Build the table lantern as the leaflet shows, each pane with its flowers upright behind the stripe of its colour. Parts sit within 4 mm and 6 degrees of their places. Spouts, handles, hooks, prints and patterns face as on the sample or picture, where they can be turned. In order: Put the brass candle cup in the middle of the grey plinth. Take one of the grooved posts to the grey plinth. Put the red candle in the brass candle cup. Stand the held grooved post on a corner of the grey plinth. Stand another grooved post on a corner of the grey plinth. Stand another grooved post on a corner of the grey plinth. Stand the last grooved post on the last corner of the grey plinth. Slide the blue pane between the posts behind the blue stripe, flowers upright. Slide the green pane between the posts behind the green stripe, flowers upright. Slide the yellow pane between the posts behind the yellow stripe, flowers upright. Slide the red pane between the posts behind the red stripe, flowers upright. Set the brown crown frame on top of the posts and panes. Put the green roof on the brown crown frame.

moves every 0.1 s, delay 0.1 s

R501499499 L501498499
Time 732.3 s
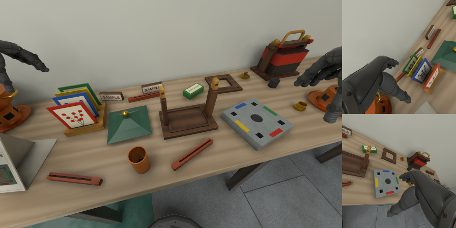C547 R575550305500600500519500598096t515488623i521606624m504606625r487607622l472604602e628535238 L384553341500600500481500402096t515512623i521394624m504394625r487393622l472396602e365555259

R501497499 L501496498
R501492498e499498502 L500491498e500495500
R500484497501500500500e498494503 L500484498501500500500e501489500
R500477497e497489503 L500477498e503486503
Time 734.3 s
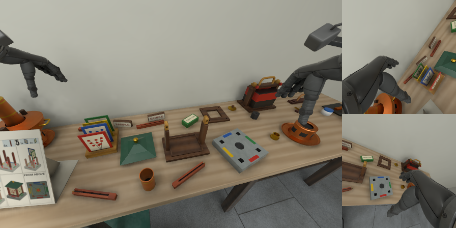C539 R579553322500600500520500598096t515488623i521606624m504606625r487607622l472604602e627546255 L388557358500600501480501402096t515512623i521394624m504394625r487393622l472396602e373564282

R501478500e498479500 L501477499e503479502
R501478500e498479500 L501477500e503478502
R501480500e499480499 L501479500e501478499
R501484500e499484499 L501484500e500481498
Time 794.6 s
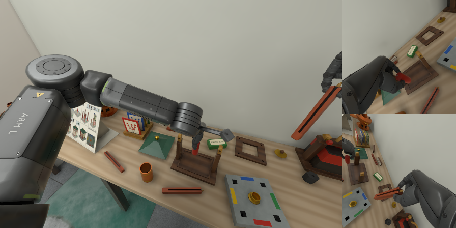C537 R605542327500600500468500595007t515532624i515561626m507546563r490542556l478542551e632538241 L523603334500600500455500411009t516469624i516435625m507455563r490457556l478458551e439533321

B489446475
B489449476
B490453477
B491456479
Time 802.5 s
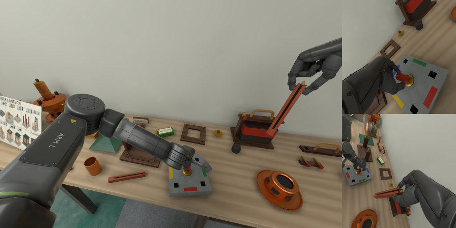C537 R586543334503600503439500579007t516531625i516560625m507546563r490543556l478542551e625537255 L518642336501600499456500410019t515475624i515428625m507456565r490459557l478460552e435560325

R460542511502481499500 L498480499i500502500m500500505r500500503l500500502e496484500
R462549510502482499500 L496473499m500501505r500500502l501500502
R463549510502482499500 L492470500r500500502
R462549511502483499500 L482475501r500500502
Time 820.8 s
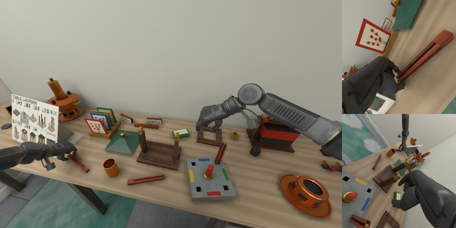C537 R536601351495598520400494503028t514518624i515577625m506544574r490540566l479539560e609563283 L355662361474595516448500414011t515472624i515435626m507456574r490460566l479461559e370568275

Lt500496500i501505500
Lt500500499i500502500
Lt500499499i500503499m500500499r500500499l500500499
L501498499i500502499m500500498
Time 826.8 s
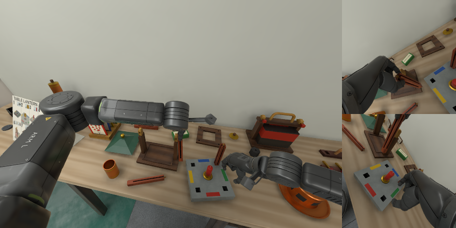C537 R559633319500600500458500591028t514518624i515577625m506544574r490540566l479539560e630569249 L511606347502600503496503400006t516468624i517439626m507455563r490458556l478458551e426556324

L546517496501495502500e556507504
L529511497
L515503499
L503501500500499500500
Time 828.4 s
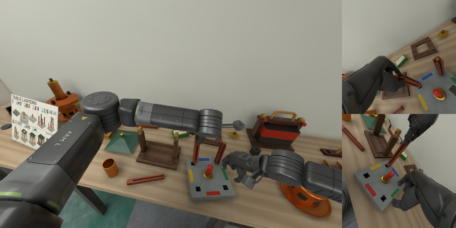C537 R559631319500600500458500591028t514518624i515577625m506544574r490540566l479539560e630569249 L527611346499600504502504400006t517468624i515439626m507455563r490457556l478458551e449558325

L497499500
Lt500486495
hold
hold
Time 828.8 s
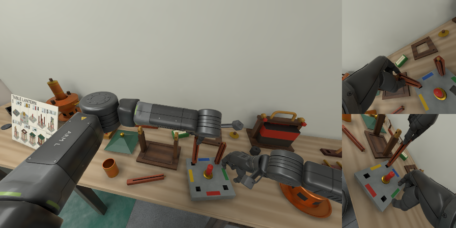C537 R558631319500600500458500591028t514518624i515577625m506544574r490540566l479539560e630569249 L527611346499600504502504400006t517468624i515439626m507455563r490457556l478458551e449558325

R499499500 L499500499500502500500
L498501498500504500500
L497503498501506500500
L496504498501507500500
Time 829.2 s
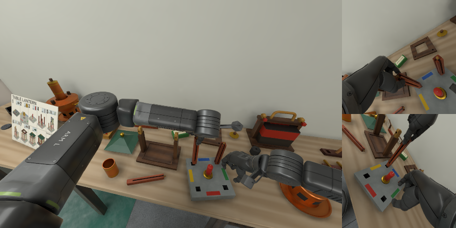C537 R558631319500600500458500591028t514518624i515577625m506544574r490540566l479539560e630569249 L527611346499600504499504400006t517468624i515439626m507455563r490457556l478458551e448558325

L497503498500506500500
hold
L499500499500501500500
hold
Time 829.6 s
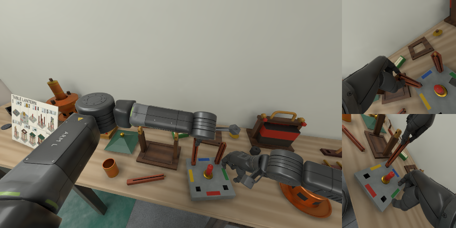C537 R558631319500600500458500591028t514518624i515577625m506544574r490540566l479539560e630569249 L526612346499600504493504400006t517468624i515439626m507455563r490457556l478458551e446559326

hold
hold
hold
L499499500
L499500501500499500500t500486496i503516495
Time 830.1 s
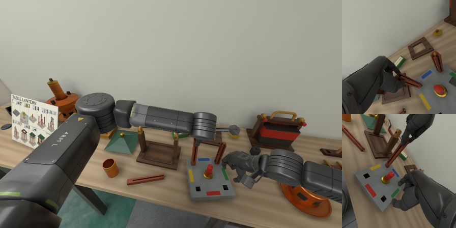C537 R558631319500600500458500591028t514518624i515577625m506544574r490540566l479539560e630569249 L526613346499600505493504400006t517468624i515439626m507455563r490457556l478458551e446559326

L499501501500498500500
L499501501
L499503500
L499505500
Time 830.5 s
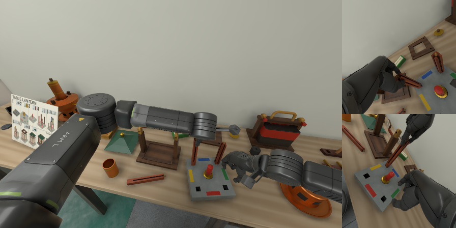C537 R558631319500600500458500591028t514518624i515577625m506544574r490540566l479539560e630569249 L526613346499600504494504400007t516469624i516440626m507455563r490457556l478458551e446559326

L498505499
L498503499
L498502499500499500500
hold
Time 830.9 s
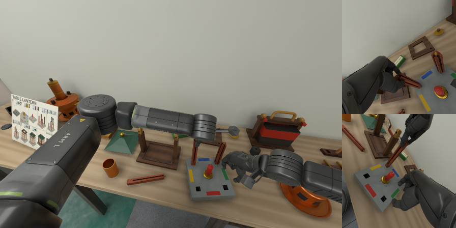C537 R558631319500600500458500591028t514518624i515577625m506544574r490540566l479539560e630569249 L526615347499600505495505400007t516469624i516440626m507455563r490457556l478458551e446560326

hold
L500504497t501481494i503519493l500501501
L501507495t503467486i506532484m500500501r500501501l501501501
L501511494t505456476i508542473
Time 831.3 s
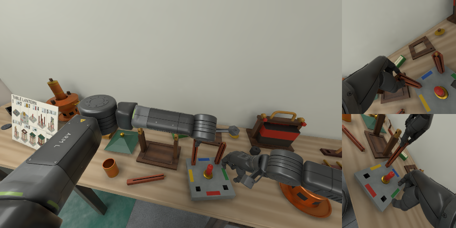C537 R558631319500600500458500591028t514518624i515577625m506544574r490540566l479539560e630569249 L527615347499600505496505400006t516469624i517440626m507455563r490457556l478458551e447561326

L500516494i509543472
L498520494t506457476m500500499r499499499e503508499
L497523494e502509499
L497524494l500499499e502510499
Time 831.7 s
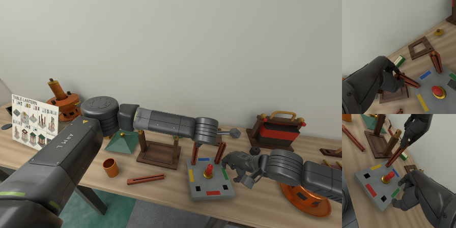C537 R558631320500600500458500591028t514518624i515577625m506544574r490540566l479539560e630569250 L528616346499600506496506400004t515465623i515438625m507455564r490458557l479459551e448562326

L497525495e502513499
L497521496t506465479e502511499
Le499507500
L497517497t505469482
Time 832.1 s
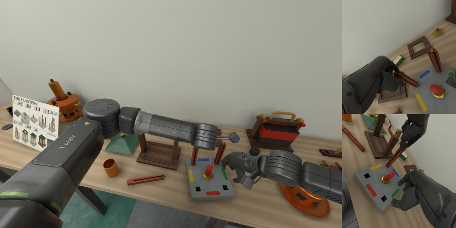C537 R558632320500600500458500591028t514518624i515577625m506544574r490540566l479539560e630569250 L528620346500600507496507400000t516457620i514430626m507455563r489457556l478458551e448564326

hold
hold
hold
hold
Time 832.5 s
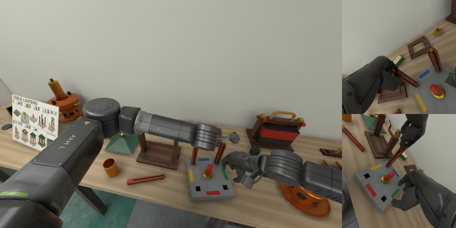C537 R558631320500600500458500591028t514518624i515577625m506544574r490540566l479539560e630569250 L528620345500600508495508400000t516453619i514426626m507455563r489457556l478458551e448563326

L496516494
L495518492
L495522491
L495525493
L496526494t504476484i512559471
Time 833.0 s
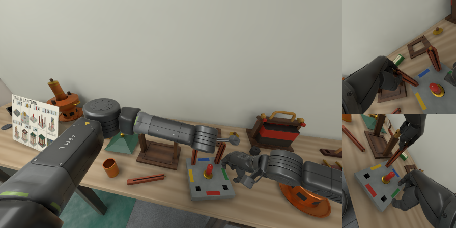C537 R558631320500600500458500591028t514518624i515577625m506544574r490540566l479539560e630569250 L527621344500600508495508400000t516451618i514424626m507455563r489457556l478458551e448564326

L497524496
hold
L497519497t505479487
hold
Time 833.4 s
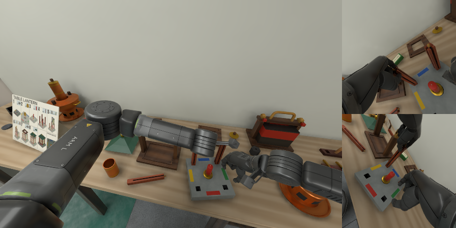C537 R558631320500600500458500591028t514518624i515577625m506544574r490540566l479539560e630569250 L528623344500600509495509400000t516448616i513422626m507455563r489457556l478458551e448565326

hold
L496520495
L496522492
L496524492
L496523495
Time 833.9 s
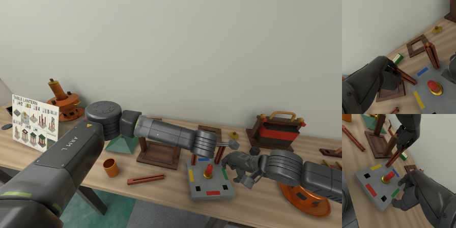C537 R558631320500600500458500591028t514518624i515577625m506544574r490540566l479539560e630569250 L527624343500600509495509401000t516448616i513421626m507455563r489457556l478458551e448566326

L496521497
L496521497
hold
hold
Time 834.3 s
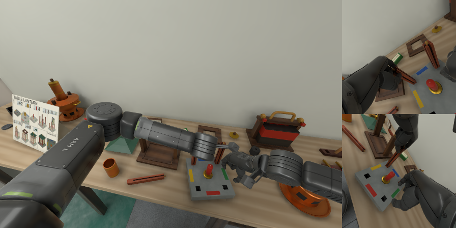C537 R559631320500600500458499591028t514518624i515577625m506544574r490540566l479539560e630569251 L527625342500600510495510401000t517448616i513421626m507455563r489457556l478458551e449567326

L496516497495500501500
L496512498496500501500
L497506499498500501500
L498501499499500500500
L498500499499500500500
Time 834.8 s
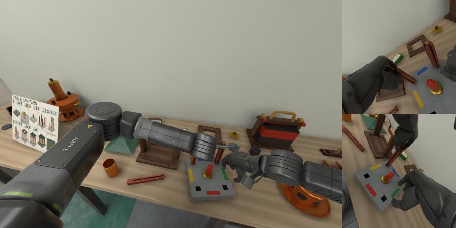C537 R558631320500600500458500591028t514518624i515577625m506544574r490540566l479539560e630569250 L527624342500599510495510401000t517448617i513422626m507455563r489457556l478458551e448566326

L498499499499500500500
hold
Lt504477485i512560472
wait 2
Rt500505500i500495500 Lt502487493i505534492
Lt500501500i500501500
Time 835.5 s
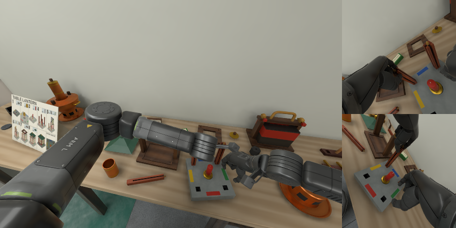C537 R558631319500600500458500591028t514518624i515577625m506544574r490540566l479539560e630569249 L527624341500599510495510401000t517450618i513423626m507455563r489457556l478458551e448566325

Ri500495500 Li500499500
Ri500497500 Lt500500499i500497499
Rt501508499i501491499m500500498r500500498l500501498 Lt500501500i500498499
Rt501500500i500498500m500500501r499500500l500501500 Lt500502500i500498499
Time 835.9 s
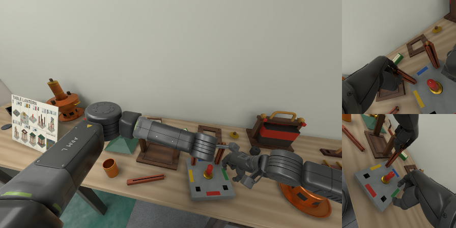C537 R558631319500600500458500591021t515522624i515572625m506543574r490540566l479539560e630569250 L527624341500600510495510401000t517452618i513420626m507455563r489457556l478458551e448566325

Rt500499500i499501500m500500501l500500501 Lt499520505i501494500m500501504r500502503l500502503
Rr500500501 Lt498538506i501490500m500501506r500501503
Ri500502500 Lt498533505i501492500m499500507r500502507l501502506
Li501498500m499500506r500500504l501500504
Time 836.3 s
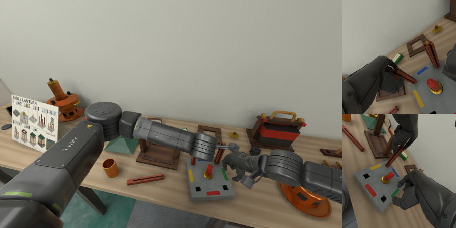C537 R558631319500600500458500591018t515524624i515570625m506543574r490540566l479539560e630569249 L527624341500600510495510401011t516462621i514416626m507456565r490458557l478459552e448566325

Lt500506500i501503500m499500505r500500503l501500502
Li500505500m500501504r500500502l500500502
Lt500501500i500505500r500500502
Lr500500502
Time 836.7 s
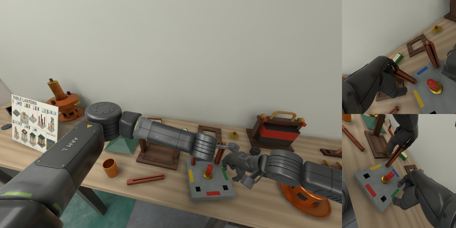C537 R558631319500600500458500591020t515523624i515571625m506543574r490540566l479539560e630569249 L527624341500600510495510401039t515489624i515414626m506456573r490459563l478460557e448566325

Lr500500502l500500501
Ll501500501
L499498500r500501501
L499497501
L499492503l500501501e500494500
